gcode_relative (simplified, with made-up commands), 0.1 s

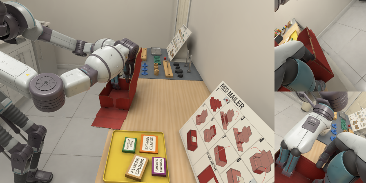R 760 93 962, 0 3 -100, 11 99 3, 29, tips 21 33 153, 30 81 154, 6 83 154. L 687 133 883, 13 -12 -98, 16 98 -9, 5, tips 21 -51 152, 30 -77 154, 6 -77 154. Base. Camera 848 -1011 1460, -3 88 -47, 100 4 3

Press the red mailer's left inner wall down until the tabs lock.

T1 G91 G1 X0.0 Y0.0 Z0.0 A0.0 B0.0 C0.0 S32.9
T2 G91 G1 X0.0 Y0.0 Z0.0 A0.0 B0.0 C0.0 S6.9
